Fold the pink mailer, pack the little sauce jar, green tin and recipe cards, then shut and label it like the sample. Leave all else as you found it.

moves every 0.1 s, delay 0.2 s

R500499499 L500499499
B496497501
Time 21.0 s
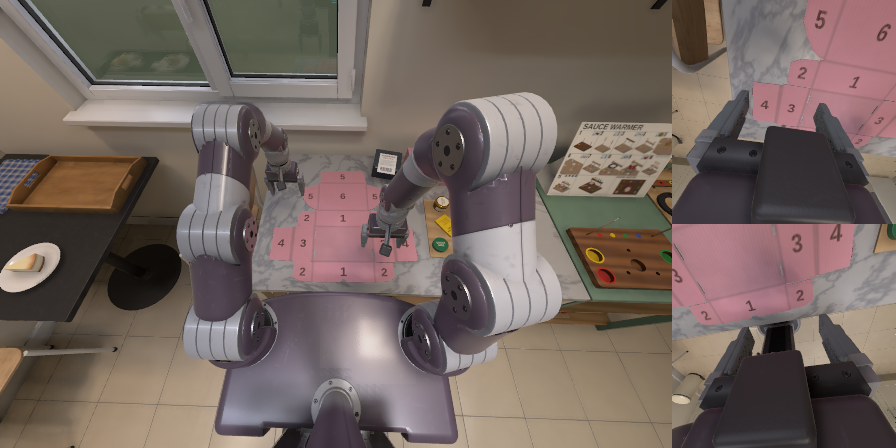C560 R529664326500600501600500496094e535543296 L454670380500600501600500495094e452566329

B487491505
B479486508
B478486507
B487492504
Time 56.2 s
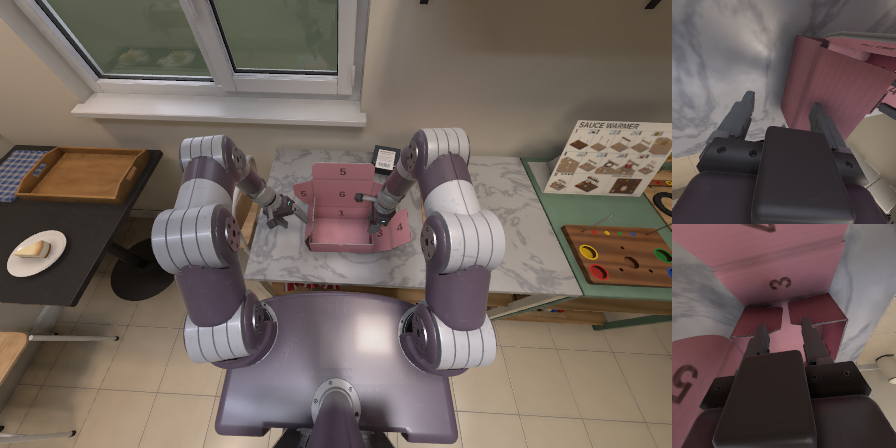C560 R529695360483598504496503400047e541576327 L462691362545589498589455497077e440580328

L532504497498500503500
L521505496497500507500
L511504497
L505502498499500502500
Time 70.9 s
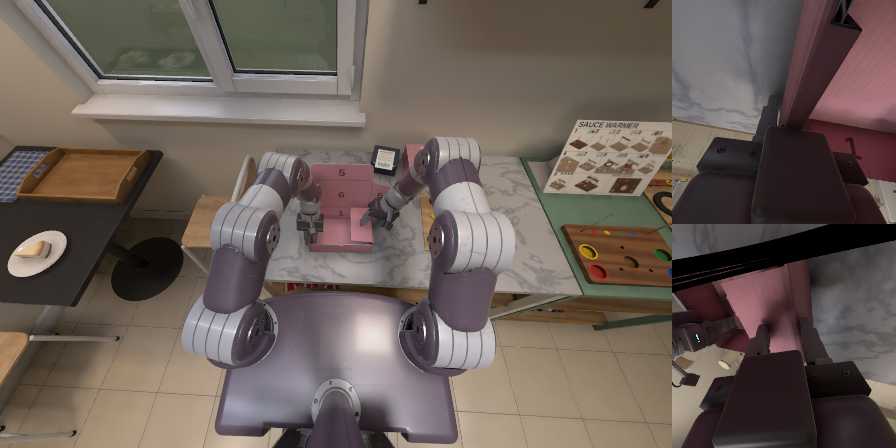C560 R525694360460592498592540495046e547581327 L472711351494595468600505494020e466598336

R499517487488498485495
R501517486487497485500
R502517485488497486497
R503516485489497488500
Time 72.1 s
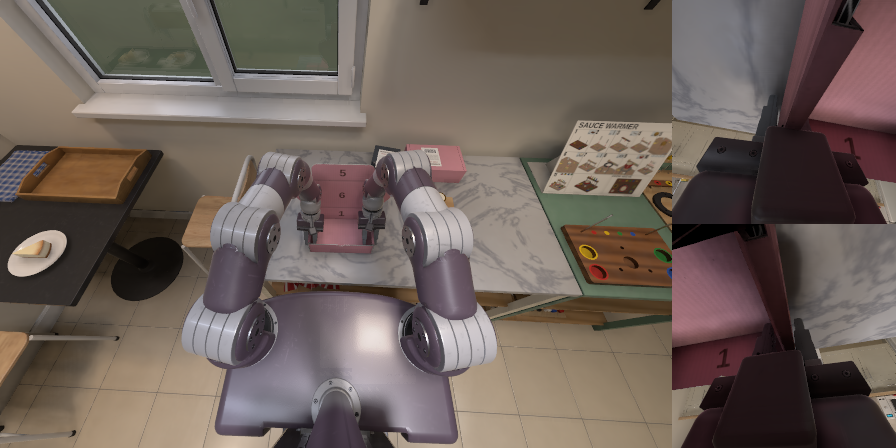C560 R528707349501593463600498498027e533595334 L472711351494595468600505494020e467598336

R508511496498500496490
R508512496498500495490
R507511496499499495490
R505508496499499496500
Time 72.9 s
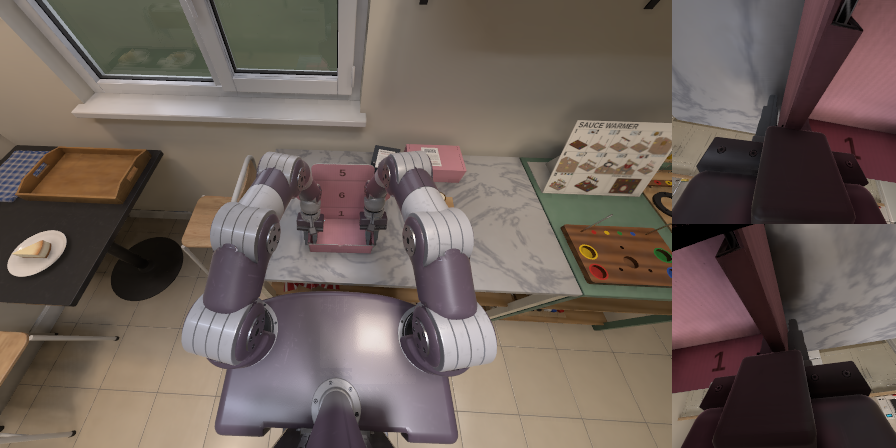C560 R530708349502593463600497498015e534596334 L472711351494595468600504494020e467598336

R504512496 L498508494493500501500
R504512497499499498507
R503511497
R503509497498500499500
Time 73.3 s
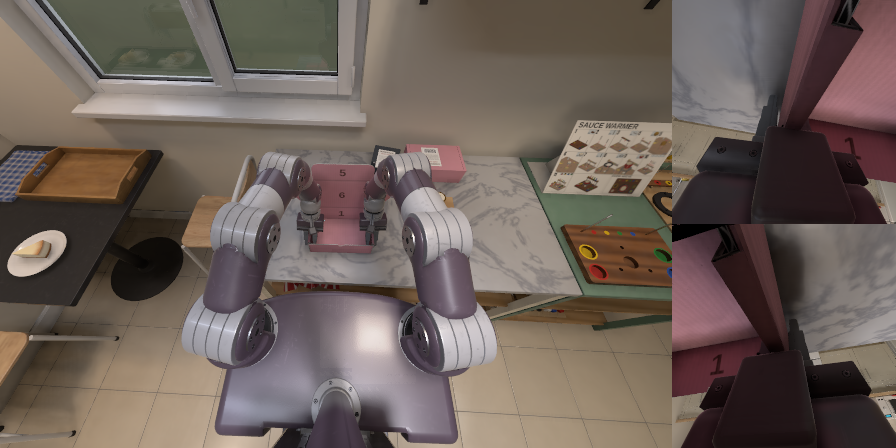C560 R530710348503593464600496498017e533597334 L472711351493595468600505494020e467598336

R503509497
hold
hold
R503509496
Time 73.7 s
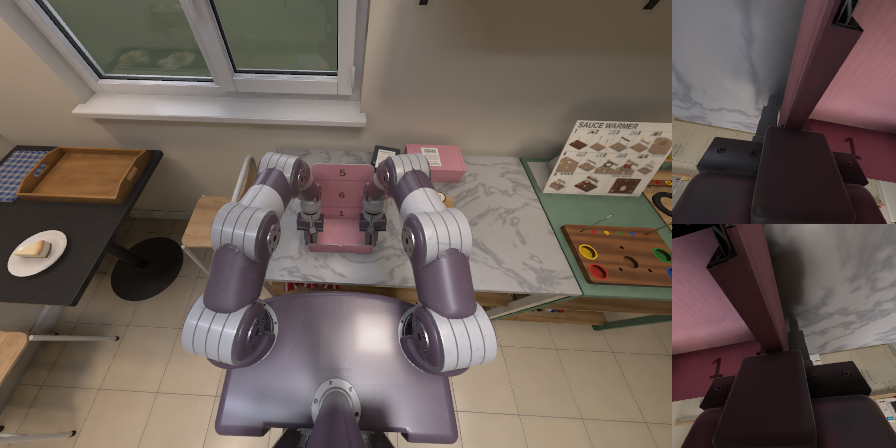C560 R530710349503594465600496498016e533597335 L472711351493595468600505494020e467598336

R503511496
R503512496
R503512496
R503512495
R503512495
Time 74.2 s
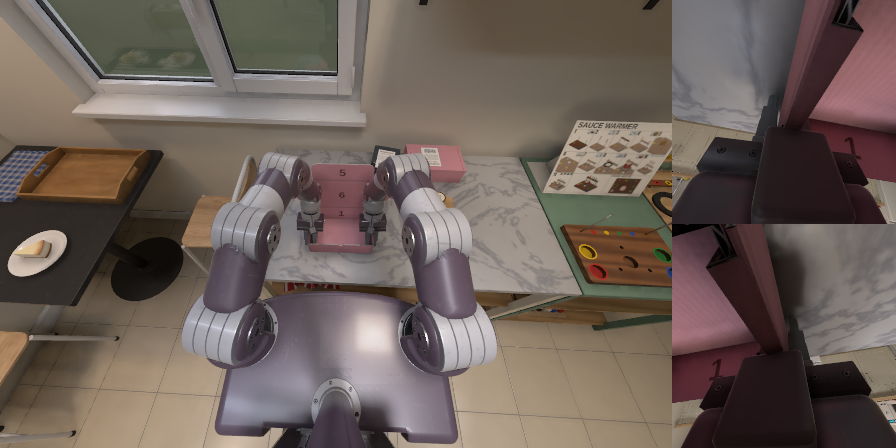C560 R530711349503594467600496498016e533598335 L472711352493594468600505494020e467598336

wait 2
R503513494
R503515494
hold
R503514494
hold
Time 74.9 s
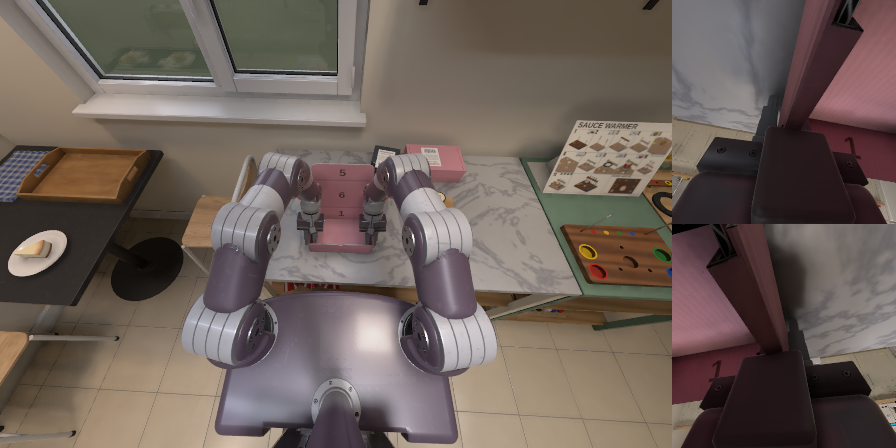C560 R530711350503595468600496498016e533597335 L472711352493594468600505494020e467598337

hold
R503510494
R503506494
R503505494
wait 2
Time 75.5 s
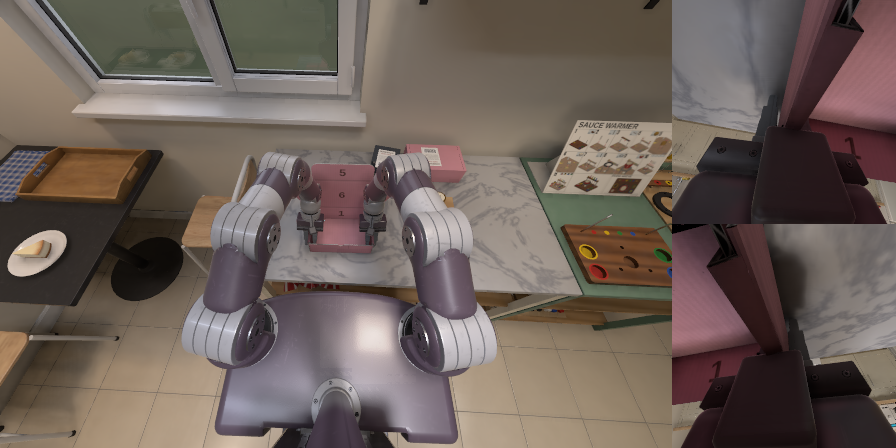C560 R530711349503595468600496498016e533597334 L472711351493594468600505494020e467598336

R503508494
R503509494
R503511494
hold
R503512494
hold
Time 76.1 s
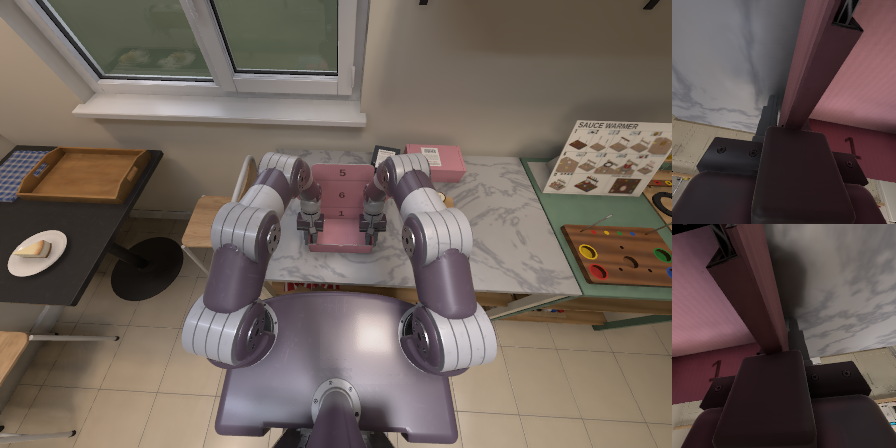C560 R530711349503595468600496498016e533597335 L472711351493594468600505494020e467598336

R503513494
hold
hold
R503513494
R503514494
R503515494
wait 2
R503509493
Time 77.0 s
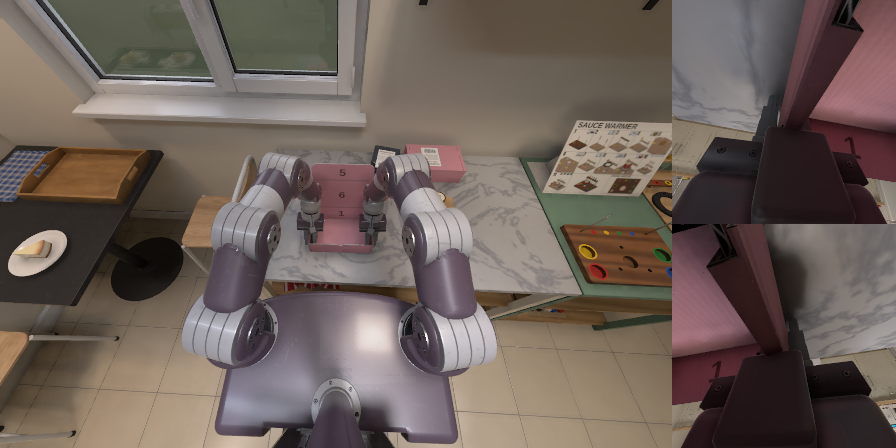C560 R530712350503595469600496498016e533597335 L472711352493594468600505494020e467598337

R503506493
R503505493
hold
hold
R503508494
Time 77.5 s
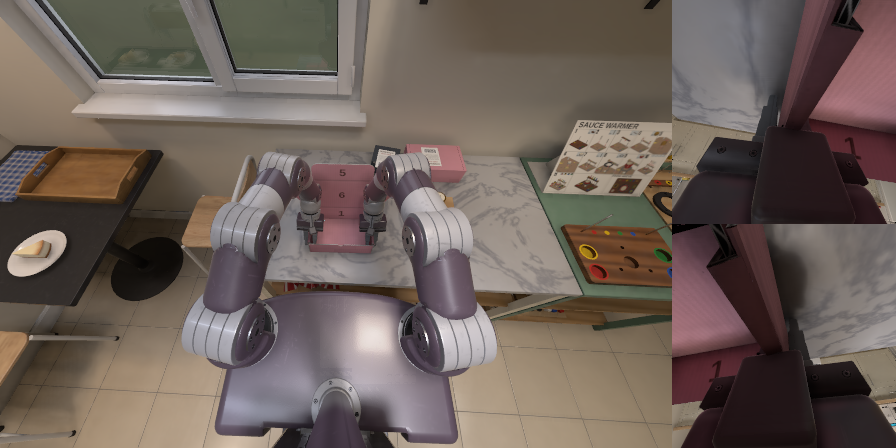C560 R530711349503595468600496498016e533597334 L472711351493595468600505494020e467598336

R503509494
R503510495
R503511495
R503512495
hold
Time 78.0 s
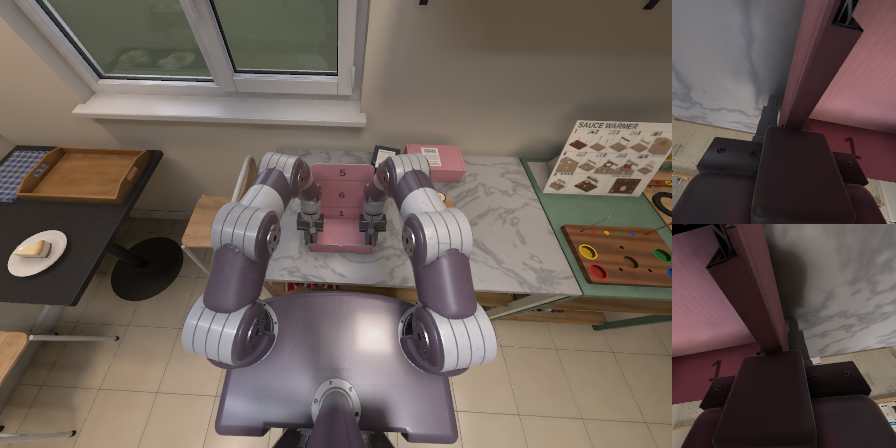C560 R530711349503595467600496498016e533597335 L472711351493594468600505494020e467598336

R503512494
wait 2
R503514494
R503515494
R503515494
R503515494
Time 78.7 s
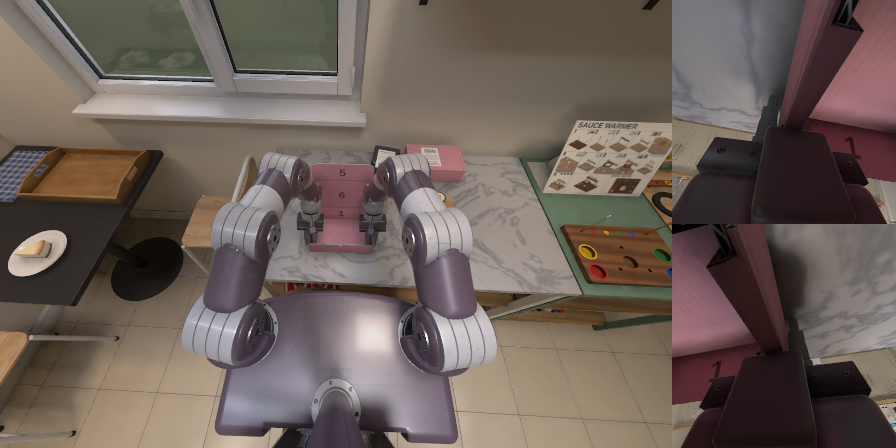C560 R530711350503595468600496498016e533597335 L472711352493594468600505494020e467598337

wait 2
R503510493492500499504
R503505493492500499490
R503502493
R503499493492501498493
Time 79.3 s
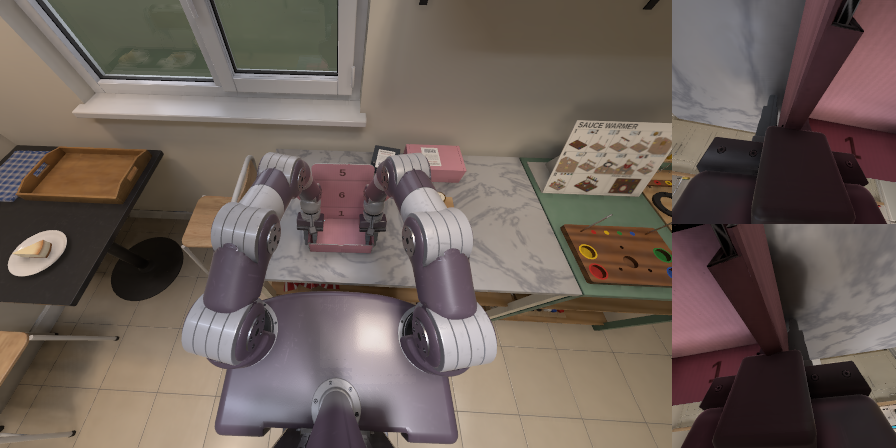C560 R530711350503595469600497499015e533597334 L472711351493594468600505494020e467598336

R503498494
hold
hold
hold
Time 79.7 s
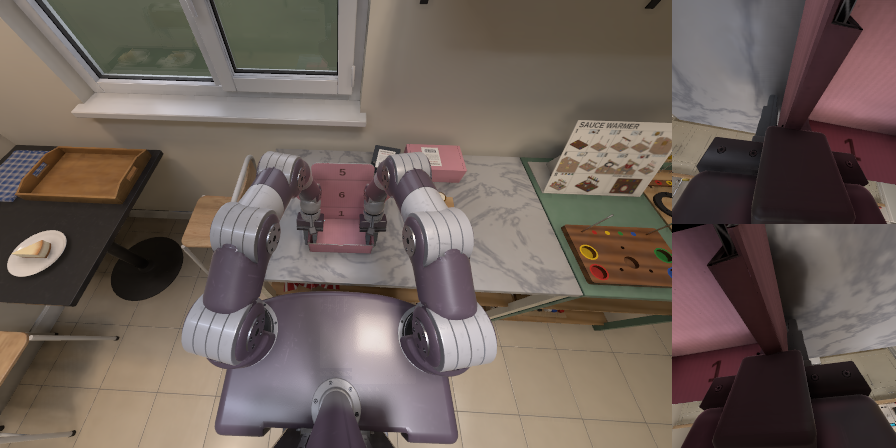C560 R530711349502595467600497498014e533596333 L472711351493595468600505493020e467597335

R504504494494500498507
R504508494
R503510496495500499507
R503512496495500499500
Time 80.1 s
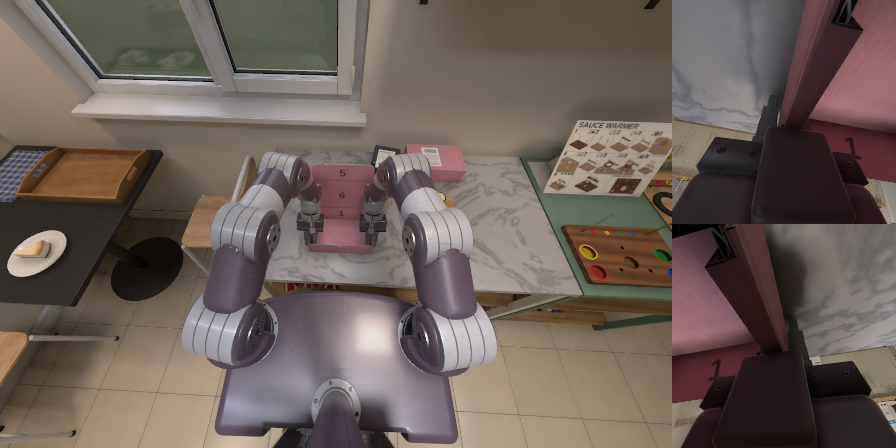C560 R530711349503594466600496498015e533597334 L472711351493595468600505494020e467598336

R503514496
R503514495
R503514495
hold
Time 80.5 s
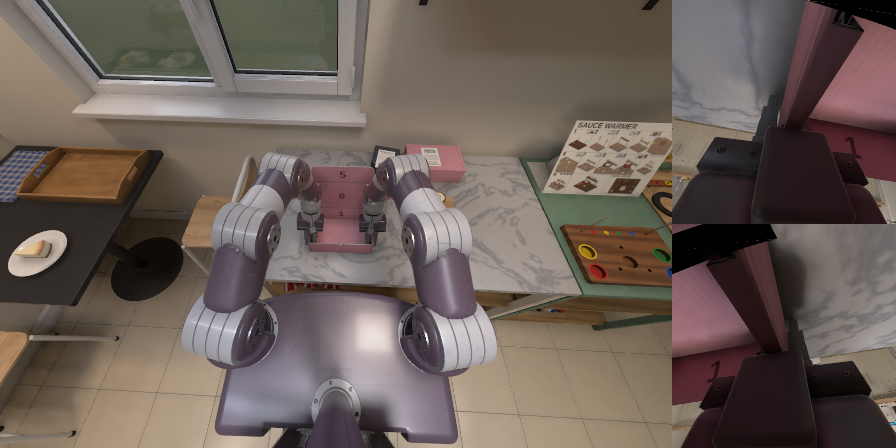C560 R530712350503595468600496498016e533598335 L472711352493594468600505494020e467598337

hold
R503513494493500499510
R503513494493500499505
R503512494
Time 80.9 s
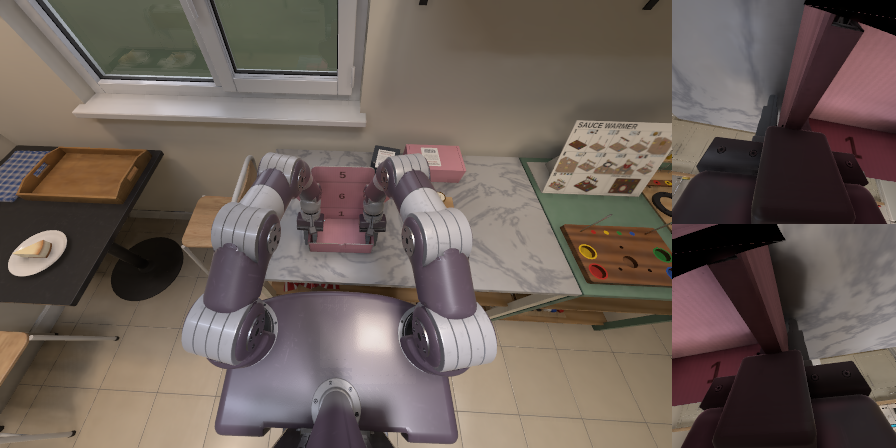C560 R530712350503595469600496498015e533598335 L472711352493594468600505494020e467598337

hold
hold
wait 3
R502510493491500500510 L498509495494500500510
R502506493 L498506495
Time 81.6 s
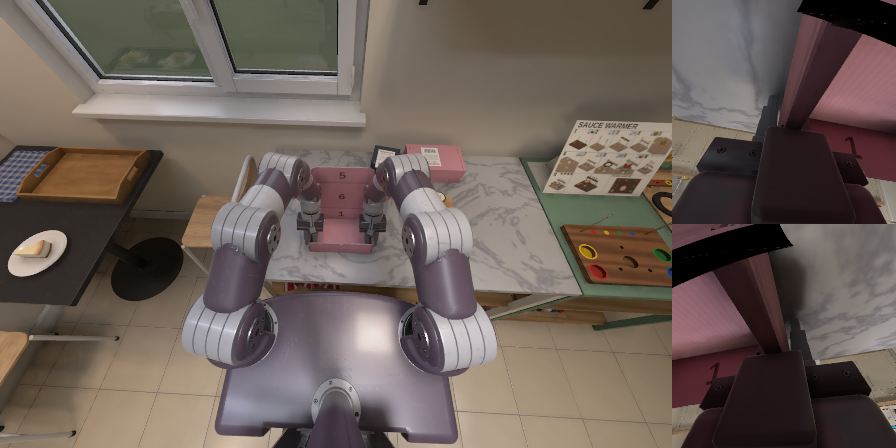C560 R530712350504595470600495498020e533597335 L472711352493594468600505494020e467598337

R501499494492500500507 L499500495494500500504
R500487495496501503500 L500488494497498498500
R499473498501502505504 L502474495502497495505
R499458501508502503500 L502458500508498496500
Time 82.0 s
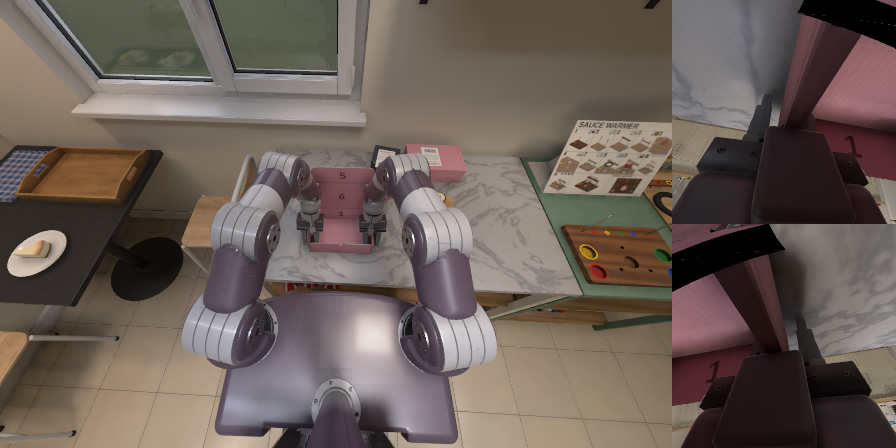C560 R530711348504594467600495499035e533597333 L472710350494594466600505493034e467597335

R500450501512501501512 L501450501512499498512
R502451494515500500500 L498450494515500500500
R505456486516500499509 L495455486516500500509
R505466481514500499500 L494466482514500500500
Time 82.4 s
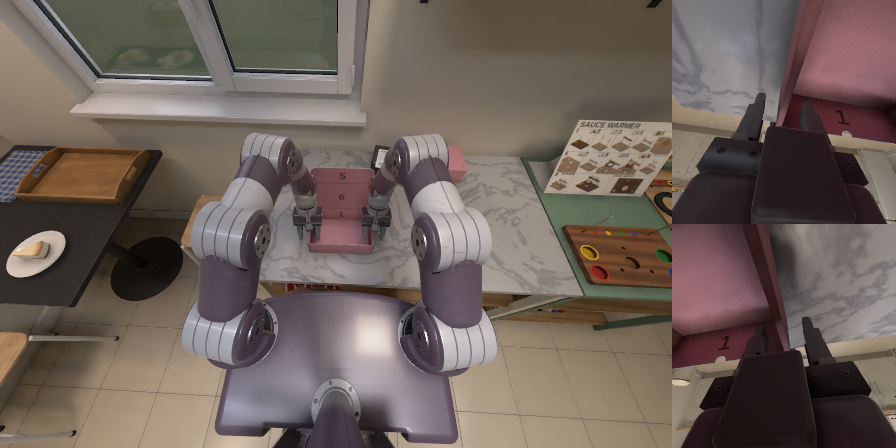C560 R530695348499597478600500496051e534578327 L472695349500597477600500497051e464579328

R504477482510500500500 L494477483511500500500
R503489490505500500500 L497488491
L499497497501500500500
L500501500
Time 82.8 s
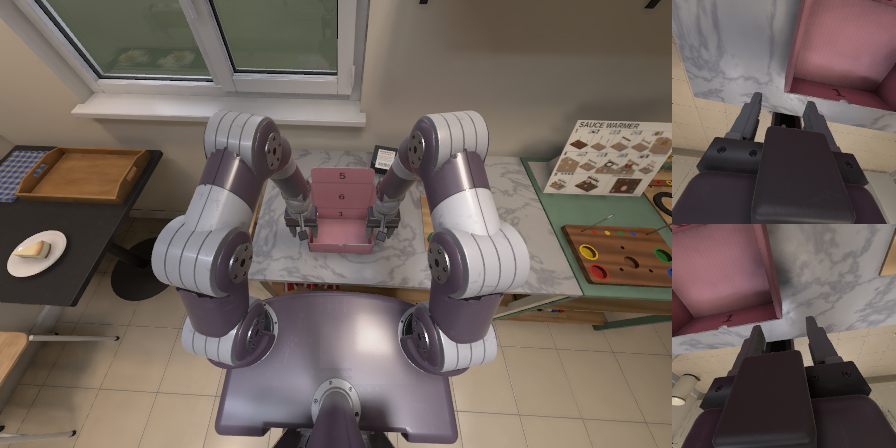C560 R531680342500600499600500496060e536559314 L470679343500600499600500497060e462559315

hold
hold
hold
R500499497 L500500498
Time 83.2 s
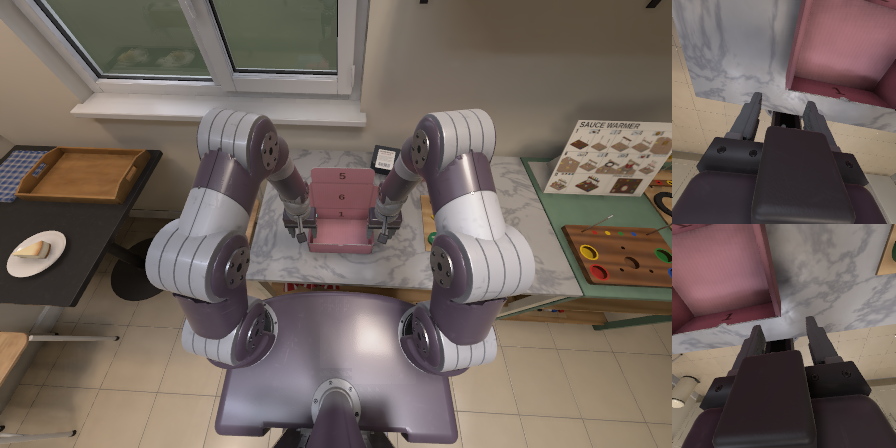C560 R532679341500600500600500496060e536558312 L470679342500600500600500497060e462558313

R500500497 L500501498
hold
hold
hold
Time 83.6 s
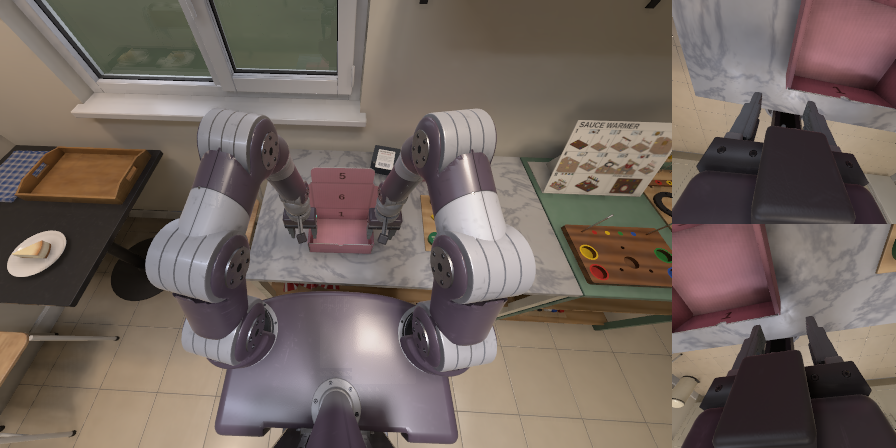C560 R532679340500600500600500496060e536558312 L470679342500600500600500497060e462558314

R510501507501501500500 L486498499
R522503517502503500504 L471498500
R533505525502505499500 L460498501
R541506531502506499503 L455497501
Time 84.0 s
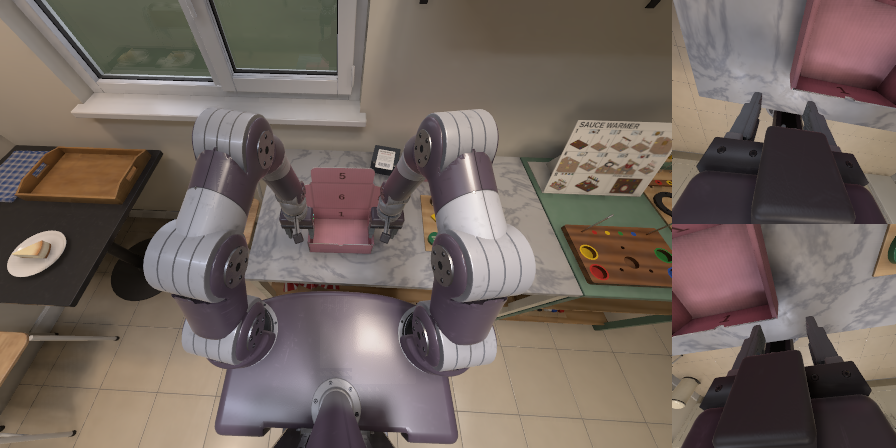C560 R535680343500600501600500495061e537559313 L466678342500600500600500497060e460558314

R546507535504507499500 L459497500
R548507537505507498503 L469498500
R549507537506507498500 L483499499
R550507537507508498503
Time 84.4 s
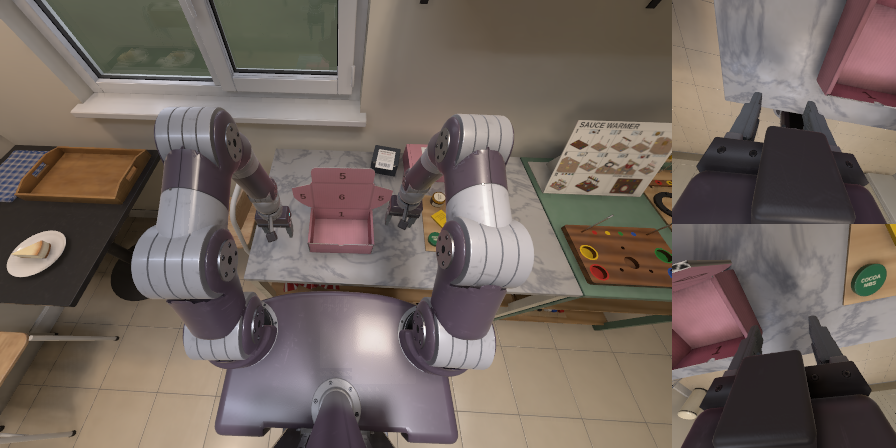C560 R553682357501600504599500485070e548564318 L448678343501600500600499497060e449557314

R550507538507508498500
R550507538507507498503
R550506538506507498500
R549506537506508498503
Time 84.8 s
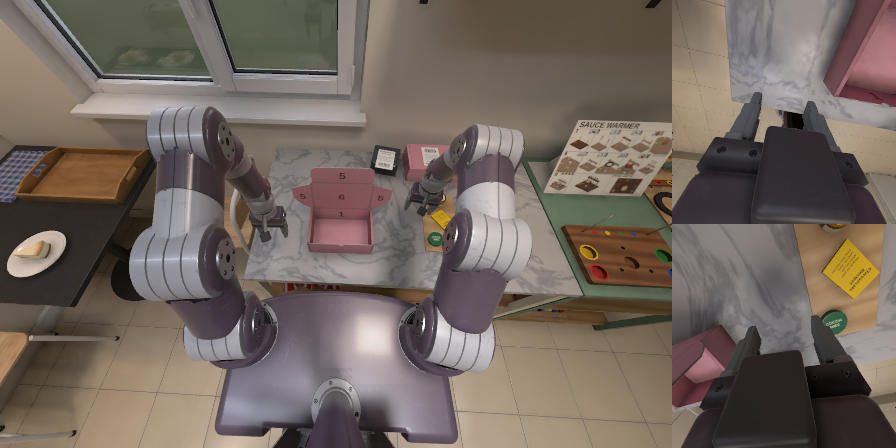C560 R574686373504599513597500474076e560573323 L445677343500600500600500497060e446557314

R546506535505507498500
R542505532505506498500
R534504526504505498500
R524503518503504498500
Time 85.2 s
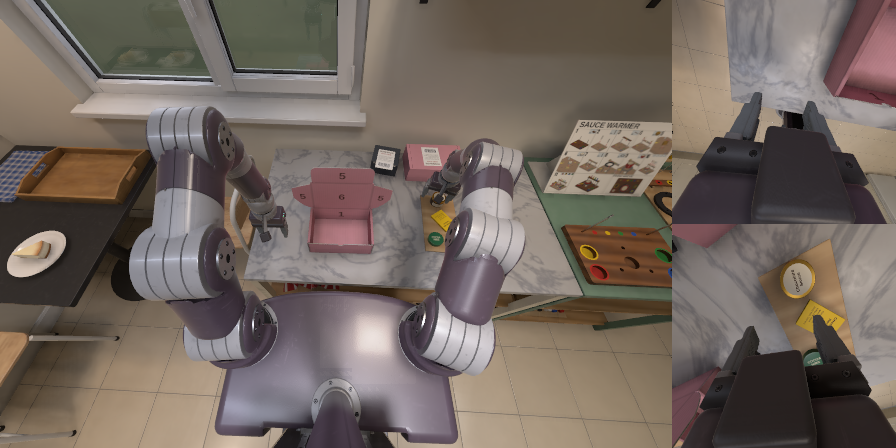C560 R595689389507598519593500464079e570587327 L445677343500600500600500497060e446557314

R513501509
hold
hold
R499499500501500500500
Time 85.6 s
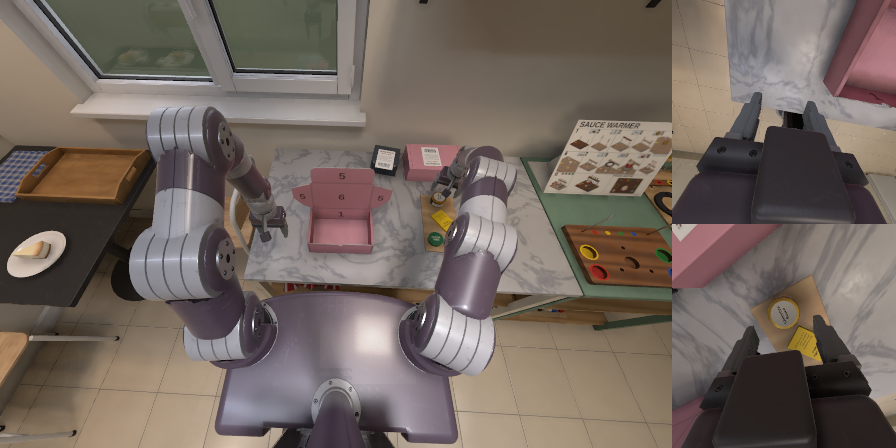C560 R604690395509597521592500460079e575597329 L445677343500600500600500497060e446557313

hold
hold
hold
hold
R499498499 L499499500
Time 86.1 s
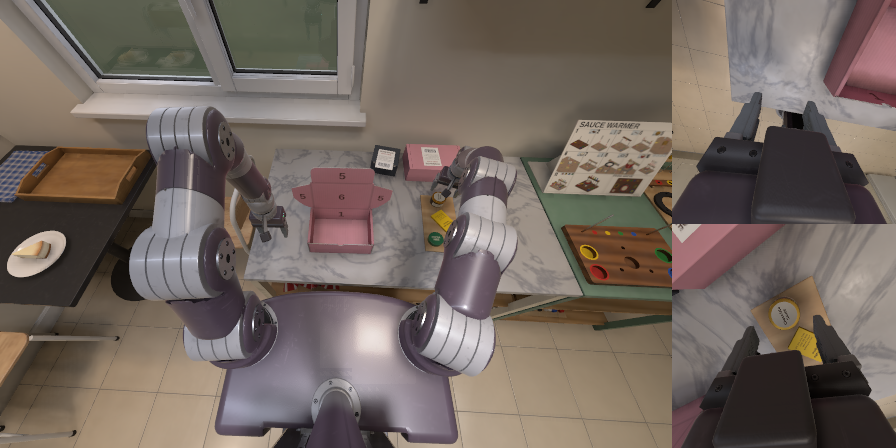C560 R604690396510597522592500460079e575598329 L445677343500600500600500497060e446557314

R498498499
L499500500
hold
hold
hold
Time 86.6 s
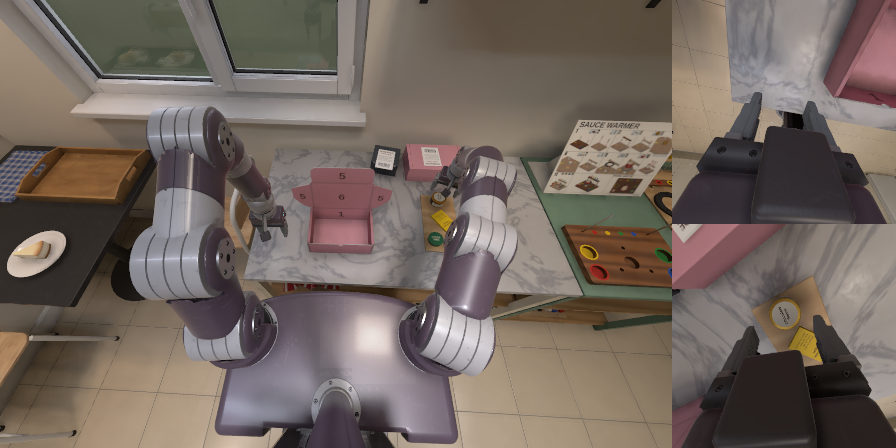C560 R604690396510597522592500460079e575597329 L445678343500600500600500497060e446557314

R501512503
R503526506
R503533505
R501533502
R500526500
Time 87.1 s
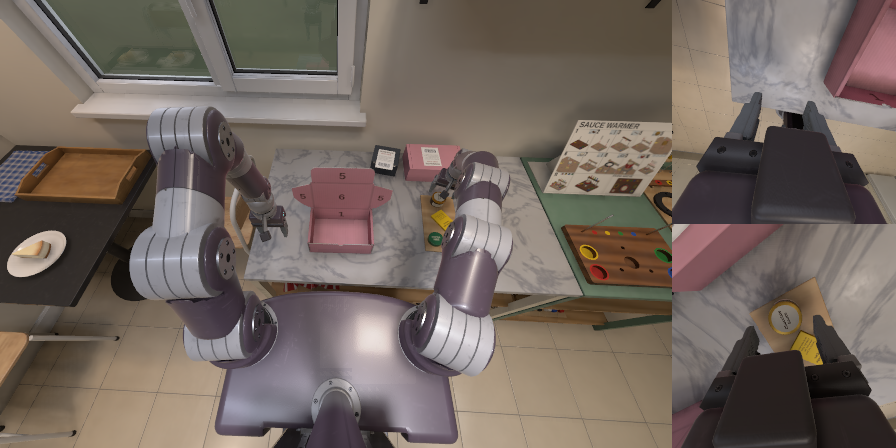C560 R605695397509597522592500460079e575605330 L445678343500600500600500497060e446557314

R500516500
R500507499
R499501499
hold
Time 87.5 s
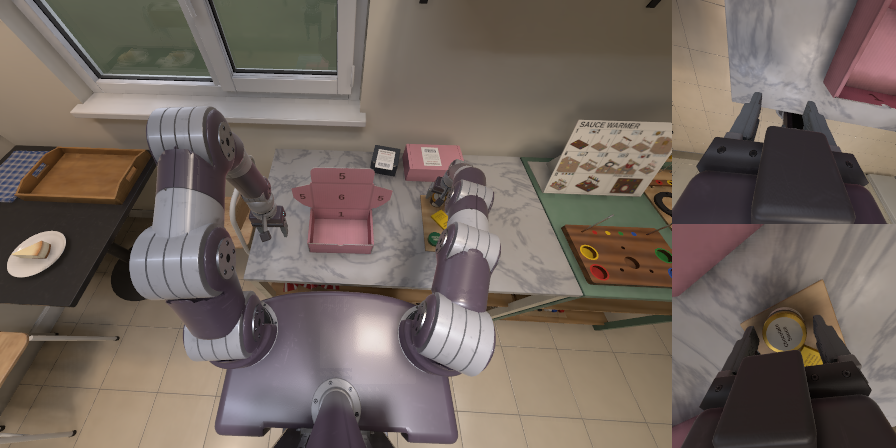C560 R605707398509597521592500460079e575618329 L445678343500600500600500497060e446557314

R499498499500500500489
hold
hold
hold
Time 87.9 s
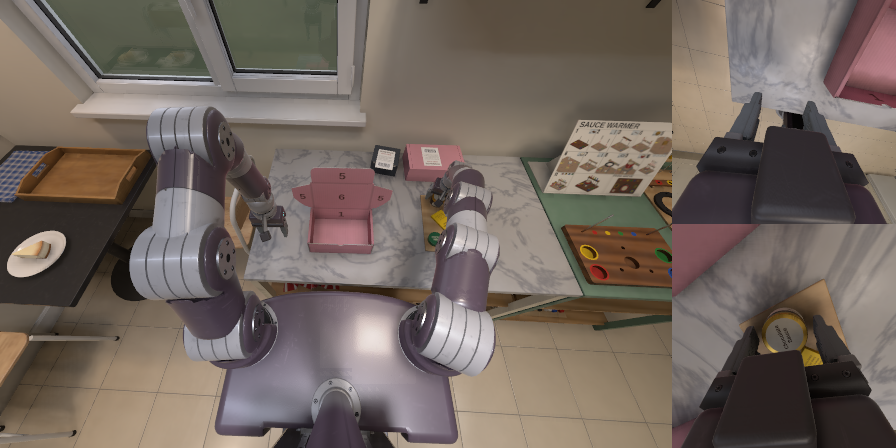C560 R605708398509597522592500460071e575619329 L445678343500600500600500497060e446557314

R499499499501500500484
hold
hold
hold
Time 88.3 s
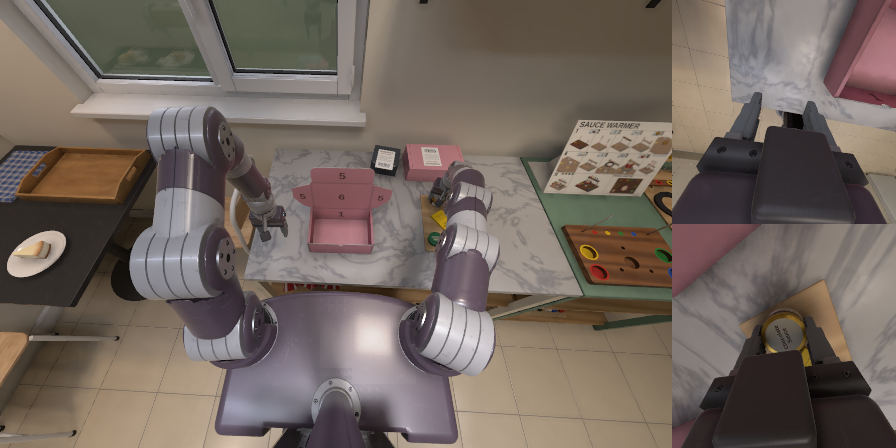C560 R605708398509597522592500460056e575618329 L445678343500600500600500497060e446557314

R500485498500500500495
R499469497
R493455491
R485452482
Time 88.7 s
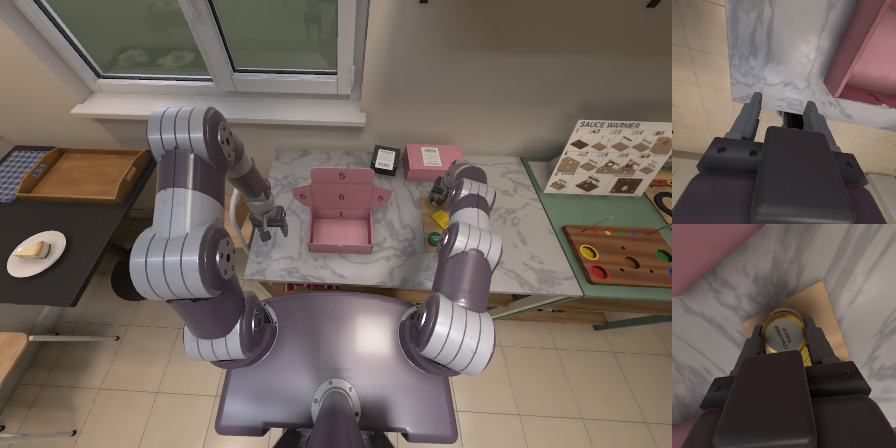C560 R605704398510597523592500460056e575615329 L445678343500600500600500497060e446557313

R470464472499500500500
R456481464498500500500 L499499499
R450490460496500501500
R450492459494500502500
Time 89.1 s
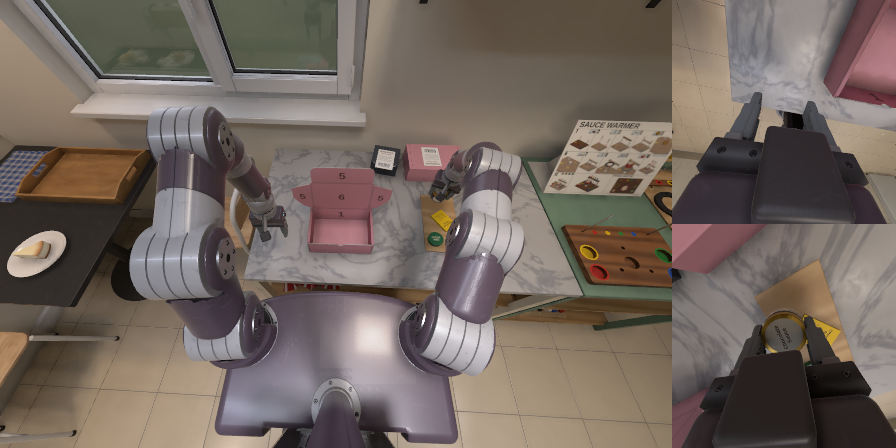C560 R596688389510597523592500460056e572590327 L445678343500600500600500497060e446557314

R450493459493500502500
R450493459492499502500
R449493458491499501500
R449493458491500500500
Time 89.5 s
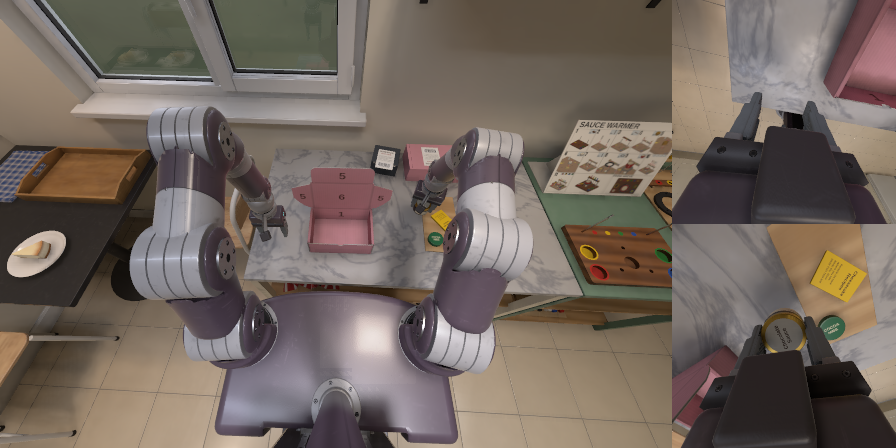C560 R574686372508599515592498460056e561575323 L445678343500600500600500497060e446557314

R450493459491500500500
R451493460492499499500
R449493464494499497500
R446494470497500497500
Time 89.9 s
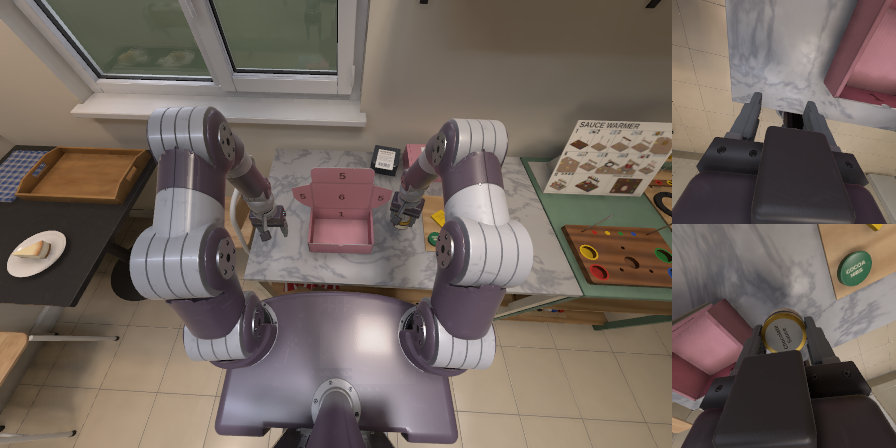C560 R552683355509600503592493461056e548567319 L445678343500600500600500497060e446557314

R443496486501500497500
R441497502505499498500
R443499520511499501500
R447501533515499504500
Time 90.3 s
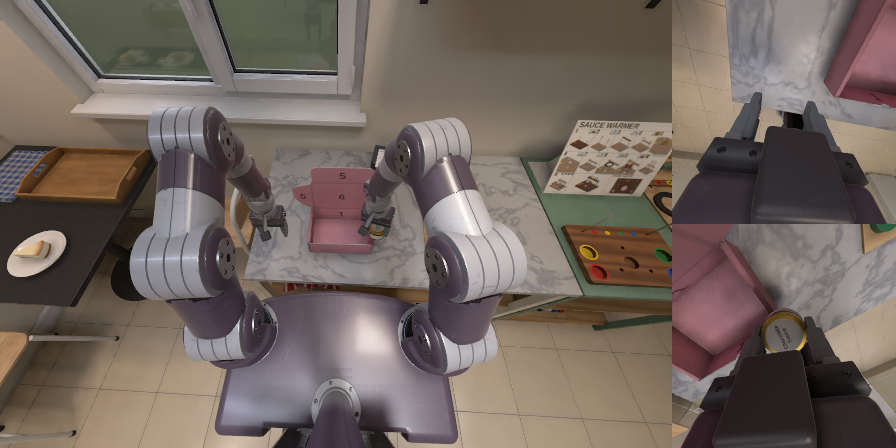C560 R528681347514599502592487462056e531563314 L445677344500600500600500497060e447557314

R451501538513500504500
R456500536510500503500
R465500529
R475500520
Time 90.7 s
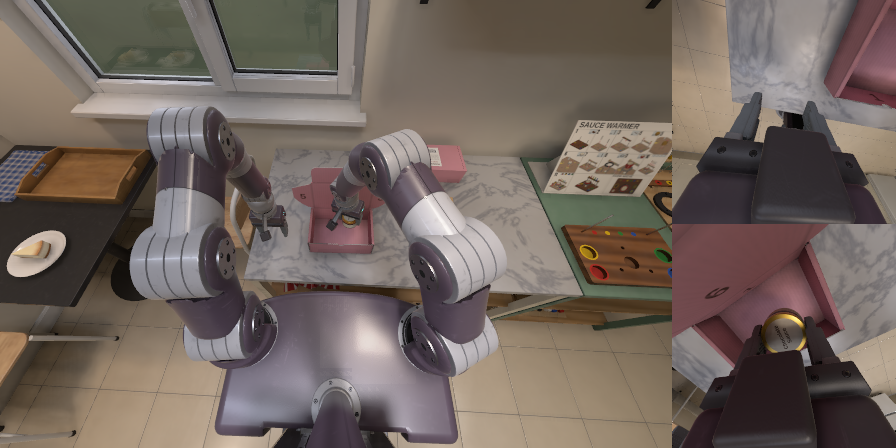C560 R506682361511598519592497461056e518568313 L445678344500600500600500497060e447557314

R487499510
R496498503501500501500
hold
hold
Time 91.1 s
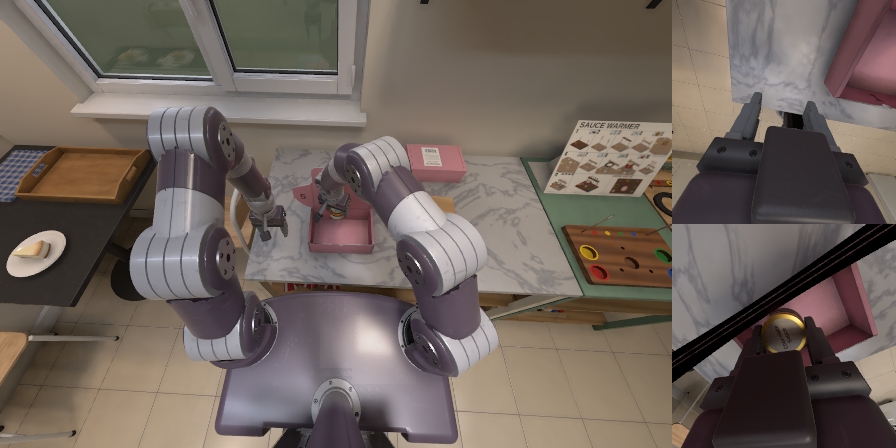C560 R497682368510597522592499461056e513574315 L446678343500600500600500497060e447557314

hold
Re499495504
hold
hold
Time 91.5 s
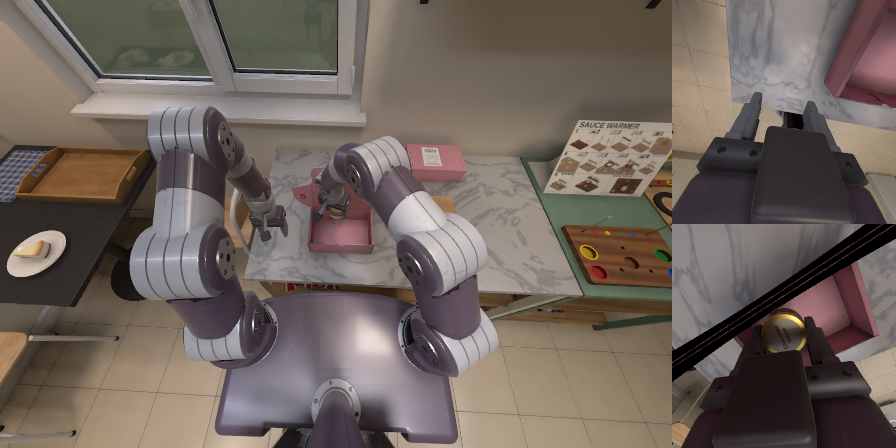C560 R497682369510597522592500461056e513573316 L445678343500600500600500497060e447557314

R500510498
R499523498
R499533499
R500538499
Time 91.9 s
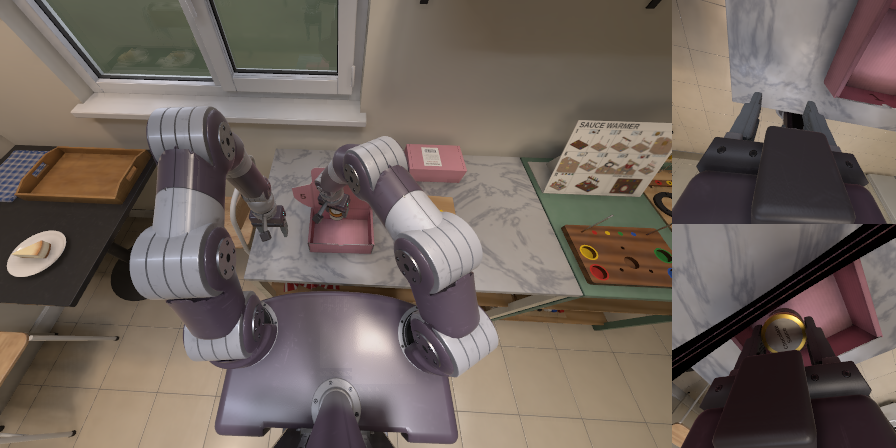C560 R497686368510597522592499461056e512574317 L445678343500600500600500497060e447557314

R500538499e494530511 Le500501500
R500533499
R501523498
R501515498
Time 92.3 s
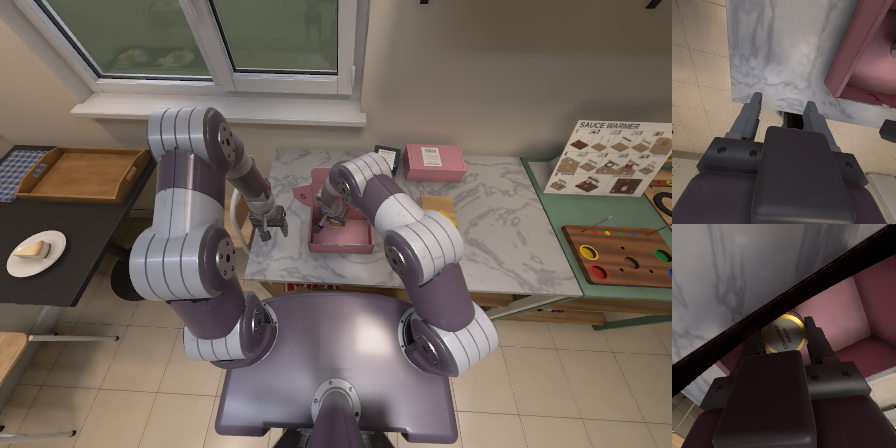C560 R496702368510597522592499461056e509587321 L445678343500600500600500497060e447557314

R501510499
R501507499
R501503499
R500501499500500500512
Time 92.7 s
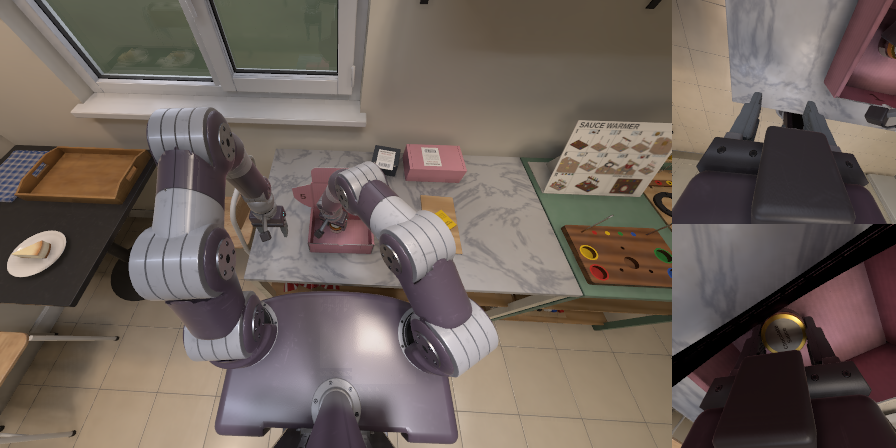C560 R497709368510597522592500461056e509594322 L445678343500600500600500497060e447557314

hold
hold
hold
hold
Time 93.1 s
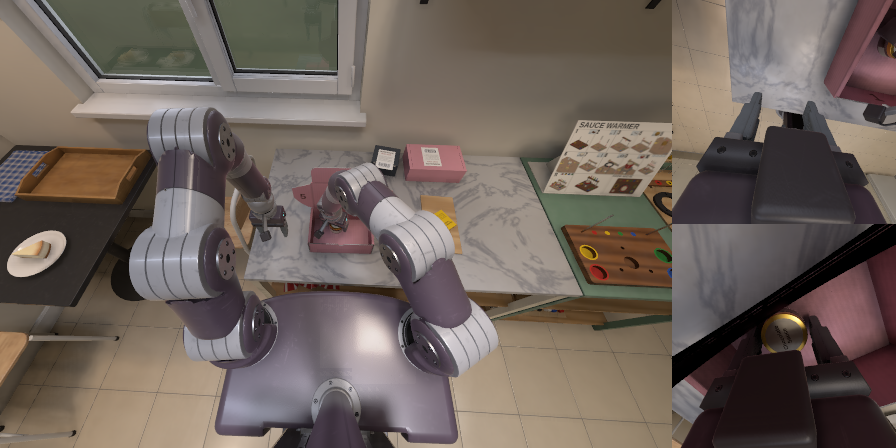C560 R496710368510597522592500461068e508595323 L445678343500600500600500497060e447558314

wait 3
R502500500
R503500499
R502499499
hold
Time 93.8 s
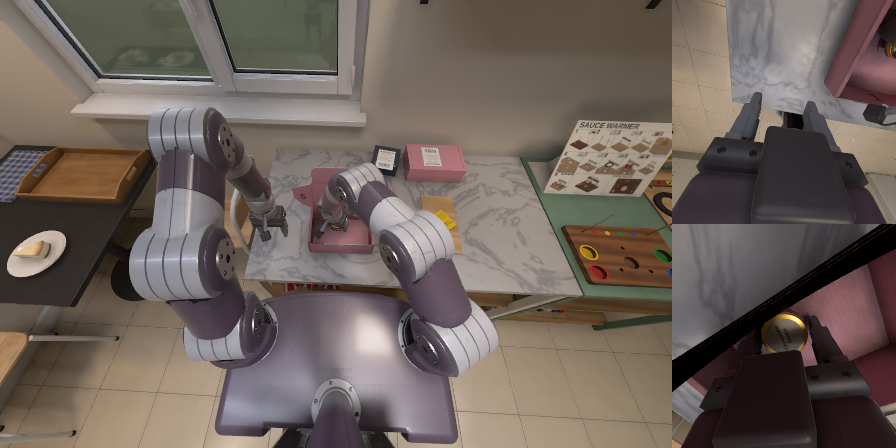C560 R497710369510597522592499461068e509595323 L445678343500600500600500497060e447558314

hold
R501486499
R500470499
R500456499
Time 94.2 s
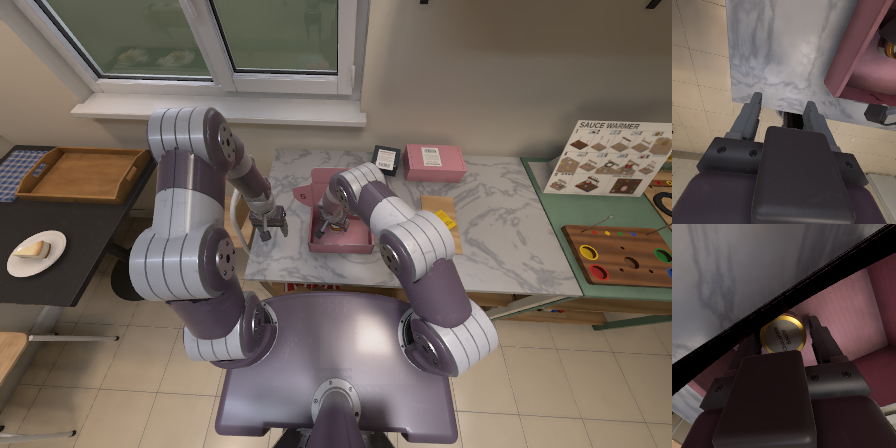C560 R497709368510597522592499461068e509595323 L445678343500600500600500497060e447558314

R503449498500500500503
R514451492499501500500
R526459485498503501500
R541476477496506500500
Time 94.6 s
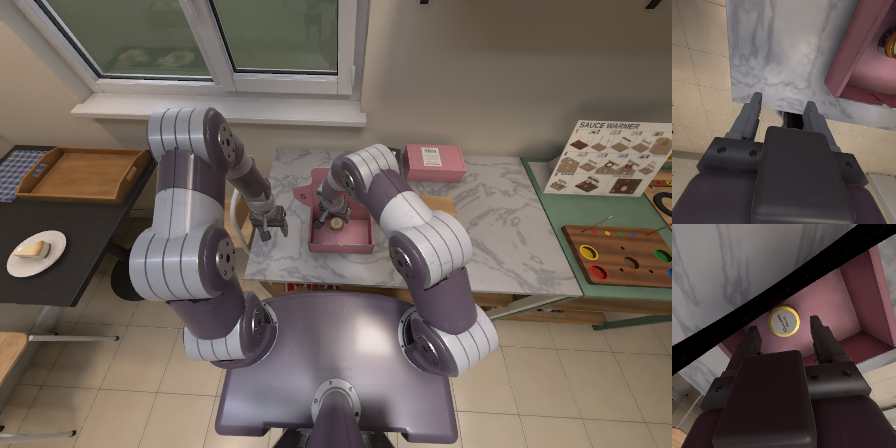C560 R498690368509597523592500461071e511581319 L446678343500600500600500497060e447558314

R551490471493507499505
R555497468489507499500
R556498467487507499500
R556498468488508499500
